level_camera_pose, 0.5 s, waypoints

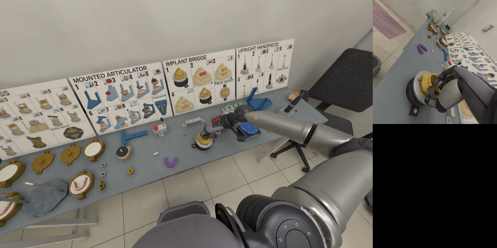R 106 549 318, -9 100 0, -100 -9 4, 5, tips 15 26 90, 15 52 92, 5 36 62, -8 34 55. Base. Head -14 54. Camera 617, 0 81 59, 100 0 0
R526637330491600500400491504005t500500500i500500500m500500500r500500500 B500500500 E500500

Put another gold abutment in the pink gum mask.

R520628343491600500400491504005
